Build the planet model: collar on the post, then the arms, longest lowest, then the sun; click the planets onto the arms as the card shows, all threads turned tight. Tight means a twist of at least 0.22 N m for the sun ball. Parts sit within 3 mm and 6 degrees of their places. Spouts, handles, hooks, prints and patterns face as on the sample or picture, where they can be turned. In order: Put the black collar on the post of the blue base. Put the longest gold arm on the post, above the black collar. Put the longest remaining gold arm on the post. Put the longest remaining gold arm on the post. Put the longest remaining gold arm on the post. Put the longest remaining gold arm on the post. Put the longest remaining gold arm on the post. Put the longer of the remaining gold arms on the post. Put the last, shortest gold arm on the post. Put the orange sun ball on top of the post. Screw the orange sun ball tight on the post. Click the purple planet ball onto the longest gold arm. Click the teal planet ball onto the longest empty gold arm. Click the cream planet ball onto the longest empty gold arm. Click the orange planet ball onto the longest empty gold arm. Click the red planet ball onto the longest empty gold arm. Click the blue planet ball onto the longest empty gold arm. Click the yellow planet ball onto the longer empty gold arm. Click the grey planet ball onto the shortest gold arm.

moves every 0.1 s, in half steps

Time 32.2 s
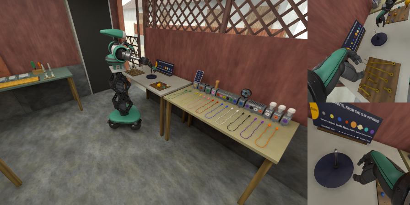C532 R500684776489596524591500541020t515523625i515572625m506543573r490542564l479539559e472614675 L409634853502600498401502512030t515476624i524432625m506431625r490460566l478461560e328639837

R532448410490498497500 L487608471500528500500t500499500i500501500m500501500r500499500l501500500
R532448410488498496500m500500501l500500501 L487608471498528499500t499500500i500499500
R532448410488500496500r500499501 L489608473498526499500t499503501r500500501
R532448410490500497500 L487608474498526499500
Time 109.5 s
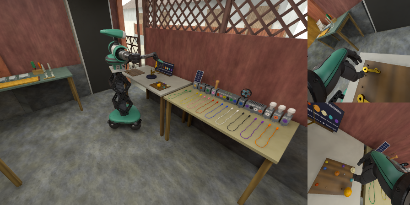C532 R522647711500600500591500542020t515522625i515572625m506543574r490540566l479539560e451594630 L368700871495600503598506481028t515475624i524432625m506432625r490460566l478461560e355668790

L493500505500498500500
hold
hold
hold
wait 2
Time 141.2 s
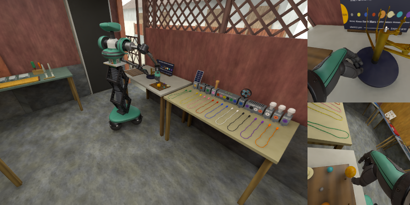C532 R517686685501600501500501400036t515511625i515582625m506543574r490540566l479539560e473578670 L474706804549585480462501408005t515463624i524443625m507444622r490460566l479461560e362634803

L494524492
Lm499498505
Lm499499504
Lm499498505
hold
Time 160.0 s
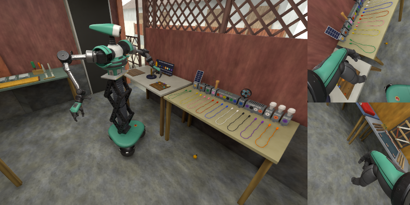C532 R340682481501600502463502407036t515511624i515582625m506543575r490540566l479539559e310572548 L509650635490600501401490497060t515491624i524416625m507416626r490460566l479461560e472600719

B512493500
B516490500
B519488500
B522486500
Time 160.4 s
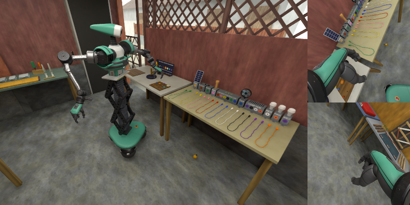C532 R344682476501600502463502407036t515511624i515582625m506543575r490540566l479539559e315572542 L512650630490600501401490497060t515491624i524416625m507416626r490460566l479461560e477600713

B525485500
B528483500
B531481500
B534479500
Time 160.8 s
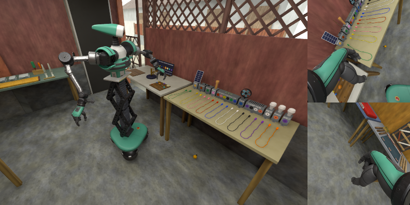C532 R353682465501600502463502407036t515511624i515582625m506543575r490540566l479539559e323572532 L521650619490600501401490497060t515491624i524416625m507416626r490460566l479461560e485600702

B537478500
B540476500
B542475499
B544473499
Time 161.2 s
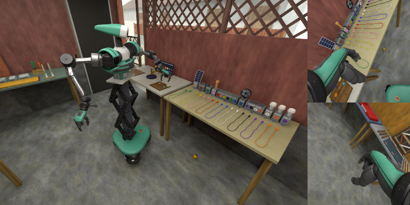C532 R365682450501600502463502407036t515511624i515582625m506543575r490540566l479539559e334572517 L533650603490600501401490498060t515491624i524416625m507416626r490460566l479461560e497600688

B546472500
B548471500
B550470500
B551469499
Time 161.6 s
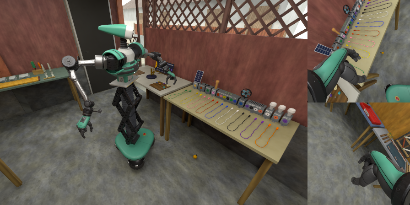C532 R377683434501600502463502407036t515511624i515582625m506543575r490540566l479539559e348572499 L545650587490600501401490498060t515491624i524416625m507416626r490460566l479461560e511600669

B552468500
B553468500
B554468500
B555467499
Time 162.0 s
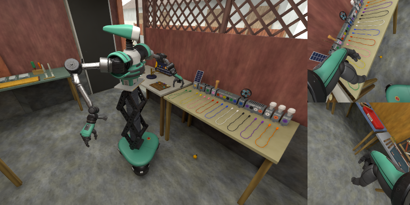C532 R394683412501600502463502407036t515511624i515582625m506543575r490540566l479539559e364572479 L563650565490600501401490498060t515491624i524416625m507416626r490460566l479461560e527600649

B555467499
B555467500
B554467500
B554467500
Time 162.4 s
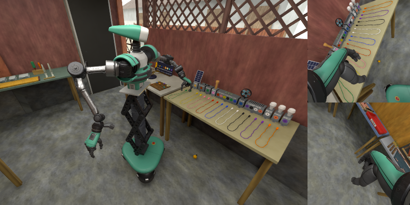C532 R409683393500600502463502407036t515511624i515582625m506543575r490540566l479539559e380572458 L577650546490599501401490498060t515491624i524416625m507416626r490460566l479461560e543600628

B554467499
B553468499
B552469500
B551470500
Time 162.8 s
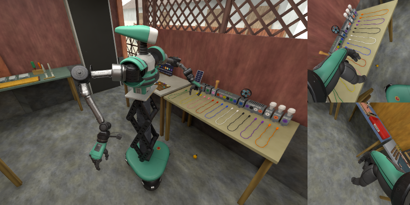C532 R426683370500600502463502407036t515511624i515582625m506543575r490540566l479539559e396572438 L595650523490599501401490498060t515491624i524416625m507416626r490460566l479461560e559600608

B550470500
B547471499
B545472500
B544473500
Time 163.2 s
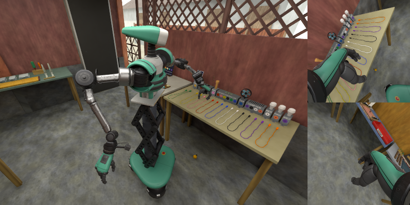C532 R440683352500600502463502407036t515511624i515582625m506543575r490540566l479539559e410572420 L609650504490599501401490498060t515491624i524416625m507416626r490460566l479461560e573600589

B542475500
B539477499
B536478499
B534479500
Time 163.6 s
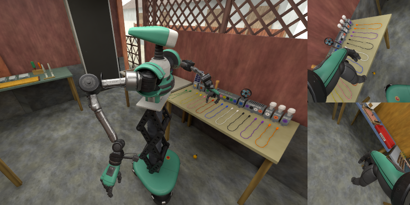C532 R452683337500600502463502407036t515511624i515582625m506543575r490540566l479539559e422572405 L621650489490599501401490498060t515491624i524416625m507416626r490460566l479461560e585600574

B531481500
B528483500
B525485500
B522487500
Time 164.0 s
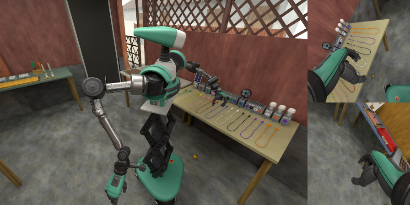C532 R460683326500600502463502407036t515511624i515582625m506543575r490540566l479539559e430572393 L629650478490599501401490498060t515491624i524416625m507416626r490460566l479461560e593600563

B518489500
B514491500
B511493500
B508495500
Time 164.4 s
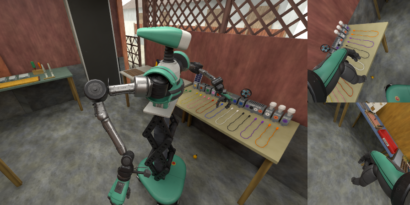C532 R464683320500600502463502407036t515511624i515582625m506543575r490540566l479539559e435572388 L634650473490599501401490498060t515491624i524416625m507416626r490460566l479461560e598600557

B505497500
hold
hold
hold
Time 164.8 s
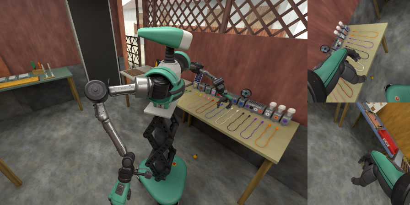C532 R466683319500600502463502407036t515511624i515582625m506543575r490540566l479539559e436572386 L635650471490599501401490498060t515491624i524416625m507416626r490460566l479461560e599600556

hold
hold
hold
hold
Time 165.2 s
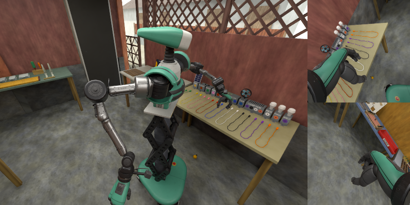C532 R465683319501600502463502407036t515511624i515582625m506543575r490540566l479539559e436572386 L635650471490600501401490498060t515491624i524416625m507416626r490460566l479461560e599600556

R503500500501500498500
R510498498501502496500
R517498495502504491500
R528498494504504488500
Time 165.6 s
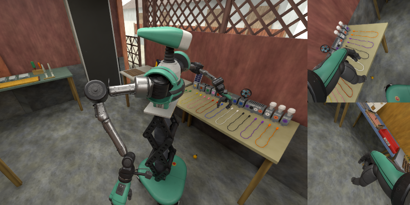C532 R467682319504600503462504408036t515511624i515582625m506543575r490540566l479539559e436572386 L635650471490600501401490498060t515491624i524416625m507416626r490460566l479461560e599600556

R536498491506506487500e508494478
R546496491507508482500e511490470
R554496490509508476500e514490467
R563492489510510475500e515490466
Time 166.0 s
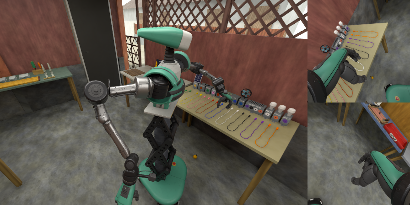C532 R477682317517598507458514410036t515511624i515582625m506543575r490540566l479539559e438570380 L635650471490600501401490498060t515491624i524416625m507416626r490460566l479461560e599600556

R574494491511512470500e517494463
R586490493514514467500e521492458
R596488493516516464500e525490453
R607484495520518462500e530494450
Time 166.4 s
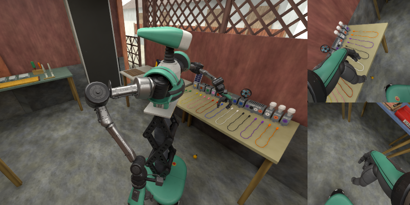C532 R495679315539591513455532417036t515511624i515582625m506543575r490540566l479539559e442569372 L635650471490600501401490498060t515491624i524416625m507416626r490460566l479461560e599600556

R617482499523520459500e534496448
R628478504525522456500e537500448
R636472507527524455500e540500448
R641468514532526454500e542500449
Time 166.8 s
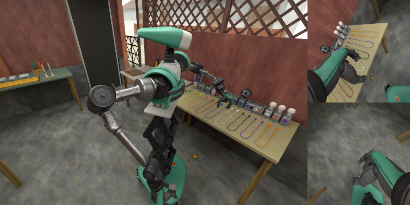C532 R522674316567572519457559431036t515511624i515582625m506543575r490540566l479539559e449568361 L635650471490600501401490498060t515491624i524416625m507416626r490460566l479461560e599600556

R645464518536530452500e547502448
R647460522541532453500e552508449
R649460526545534454500e557510449
R649456529549536455500e556516453
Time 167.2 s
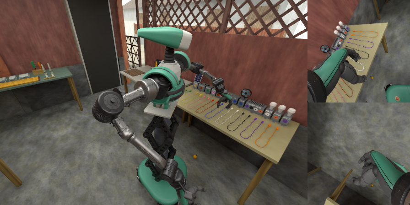C532 R550666319588544518467584456036t515511624i515582625m506543575r490540566l479539559e460570351 L635650471490600501401490498060t515491624i524416625m507416626r490460566l479461560e599600556

R647454532553538458500e562520455
R642456535557540459500e561524460
R633460539562544462500e562530465
R625462540565546468500e561532470
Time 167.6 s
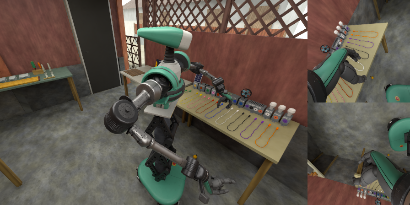C532 R584654326600508499492600505036t515511624i515582625m506543575r490540566l479539559e473574342 L635650471490600501401490498060t515491624i524416625m507416626r490460566l479461560e599600556

R617470543571546473500e562536471
R608476544573546477500
R599488547575546484500
R588496551576546489500e564540488
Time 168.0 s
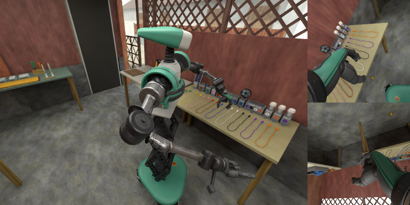C532 R606650334595500468518583553036t515511624i515582625m506543575r490540566l479539559e487582337 L635650471490600501401490498060t515491624i524416625m507416626r490460566l479461560e599600556

R578502556578546496500e560546492
R564516560578544502500e554550497
R557518559576544505500e554546500
R546524558572542510500e552550506
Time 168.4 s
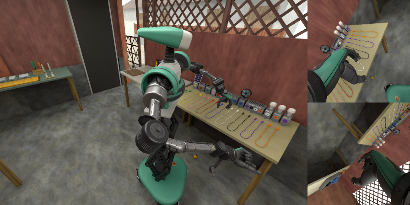C532 R620653345580524445540545579036t515511624i515582625m506543575r490540566l479539559e499592336 L635650471490599501401490498060t515491624i524416625m507416626r490460566l479461560e599600556

R537524556567542516500e549546509
R527530553559540522500e544546513
R518530551553536527500e543544514
R506530549549532532500e536542516
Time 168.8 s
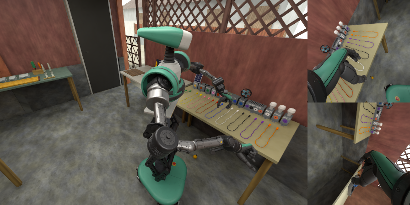C532 R625659354561555443557519580036t515511624i515582625m506543575r490540566l479539559e508601338 L635650471490600501401490498060t515491624i524416625m507416626r490460566l479461560e599600556

R498528550543528535500e533540517
R488524550539522537500e529536518
R481522552537516537500e526534519
R475516549534510538500e523532519
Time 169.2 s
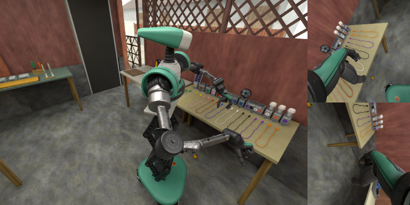C532 R623666365533583456568512573036t515511624i515582625m506543575r490540566l479539559e514609342 L635650471490599501401490498060t515491624i524416625m507416626r490460566l479461560e599600556

R472510550531504535500e520530519
R471504548529500534500e519528518
R473496545527498530500e517522517
R474494541523494526500e513520516
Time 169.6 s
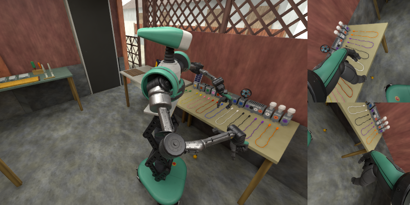C532 R616668378508597477566512575036t515511624i515582625m506543575r490540566l479539559e518615346 L635650471490599501401490498060t515491624i524416625m507416626r490460566l479461560e599600556

R478492534519494521500e510516513
R480492528517494517500e508514512
R484494520514496514500e506512508
R490494515511496509500e506506505
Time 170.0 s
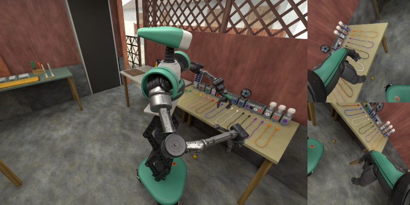C532 R611667384496599490561511579036t515511624i515582625m506543575r490540566l479539559e520618348 L635650471490600501401490498060t515491624i524416625m507416626r490460566l479461560e599600556

R494496508e503504503
R497496503
hold
hold
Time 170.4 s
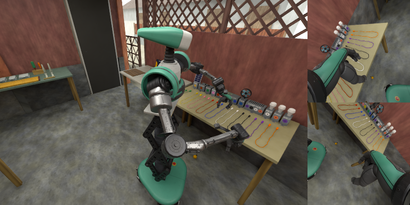C532 R610666386494600492560510580036t515511624i515582625m506543575r490540566l479539559e520618348 L635650471490600501401490498060t515491624i524416625m507416626r490460566l479461560e599600556

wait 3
R499498502
hold
R497498500
hold
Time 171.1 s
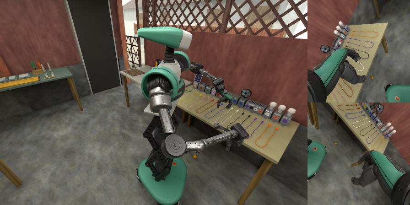C532 R610666386494600492560510580036t515511624i515582625m506543575r490540566l479539559e520618348 L635650471490600501401490498060t515491624i524416625m507416626r490460566l479461560e599600556

hold
L490522497499496502500t500503500i500497500m500497500
L481548492499492504500t500508500i500492500m500491500
L469574488499488507500t500514500i500487500m500486500
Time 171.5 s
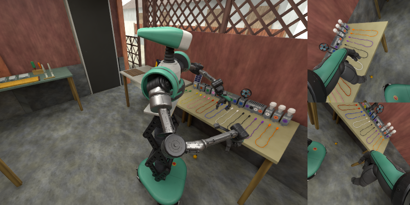C532 R610666386494600492560510580036t515511624i515582625m506543575r490540566l479539559e520618348 L633655470489599500401489496065t515493625i524413625m507413626r490460566l479461560e599602555

L464588487499486507500t500517499i500485500m500483499
R500500500 L459596484499484507500t500514499i500489500m500486500
L459598484498484506500i500492499
L459600484498484506500t500503499i500496499m500496500e490544474
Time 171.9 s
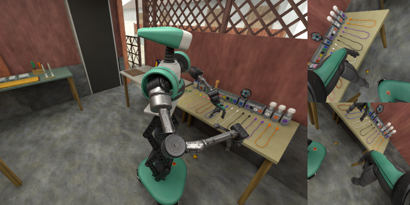C532 R610666386494600492560510580036t515511624i515582625m506543575r490540566l479539559e520618348 L625674467484599498403483485096t515511623i524397625m507395626r490460566l479461560e597612550

L459600487499484507500e489542473
L461600491499484507500e485542475
L460602498498484509500e478542480
L463602511498484506500e476536488
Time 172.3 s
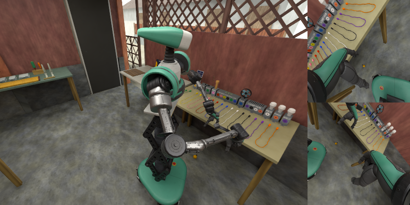C532 R610666386494600492560510580036t515511624i515582625m506543575r490540566l479539559e520618348 L616695465478598495406478474096t515512623i524394624m507393625r490460566l479461560e594621544

L467600522498484506500
L471598536499484504500
L475596547501484506500
L479592555501486506500
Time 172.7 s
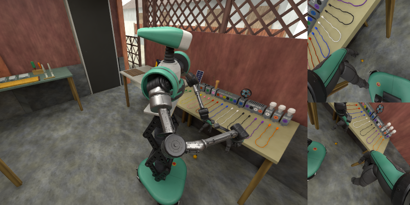C532 R610666386494600492560510580036t515511624i515582625m506543575r490540566l479539559e520618348 L610716471475596492410474464096t515512623i524394624m507393625r490460566l479461560e588627544

L480588559499486504500e478510511
L481588562499486504500
L482588563499486504500
L482588563499488504500
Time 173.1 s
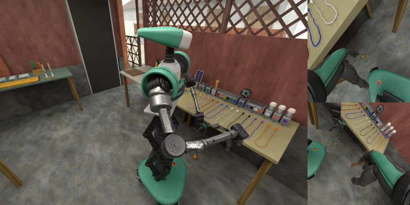C532 R610666386494600492560510580036t515511624i515582625m506543575r490540566l479539559e520618348 L606732482473596489415471457096t515512623i524394624m507393625r490460566l479461560e583630545

L482588563500488503500
L482588563500486503500
L481588562499486504500e481524479
L484584561499488504500
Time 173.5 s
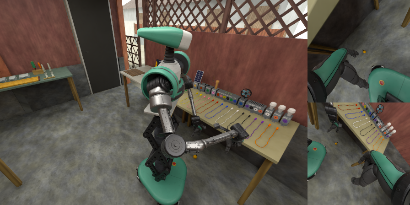C532 R610666386494600492560510580036t515511624i515582625m506543575r490540566l479539559e520618348 L602754496470594485421467448096t515512623i524394624m507393625r490460566l479461560e578634543

L486578555500488503500
L486564545500490503500
L491546534502492501500
L495524519
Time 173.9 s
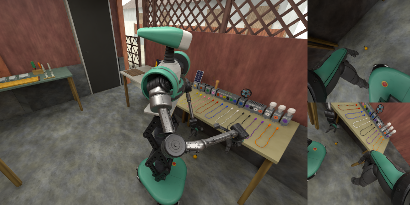C532 R610666386494600492560510580036t515511624i515582625m506543575r490540566l479539559e520618348 L599766505469594483425465443096t515512623i524394624m507393625r490460566l479461560e574639537

L498508506
hold
L500498500500500500500
hold
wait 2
